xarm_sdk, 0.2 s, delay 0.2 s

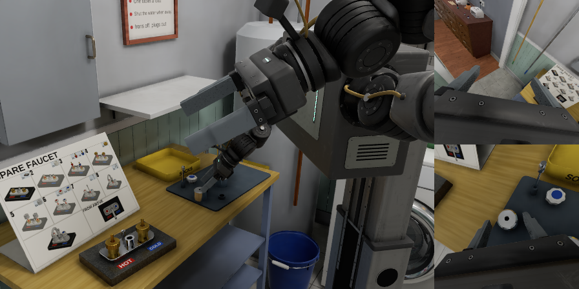R 293 -442 68, 65 -11 -75, -16 -99 0, 68. L 448 419 608, 87 -7 -48, -6 -100 4, 110. Base. Camera 509 860 758, -18 -91 -37, -98 19 2
right.set_servo_cartesian([292.9, -441.8, 68.1, -179.8, -41.4, -9.5])
right.set_gripper_position(526)
left.set_servo_cartesian([448.2, 418.6, 607.5, 175.7, -61.0, 0.1])
left.set_gripper_position(850)
base.move(0.0, 0.0, 0.0)

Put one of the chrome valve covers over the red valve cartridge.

right.set_servo_cartesian([307.0, -442.9, 41.7, -179.8, -41.3, -9.6])
left.set_servo_cartesian([448.6, 418.7, 607.4, 175.7, -61.0, 0.1])
base.move(0.2, 0.0, 0.0)
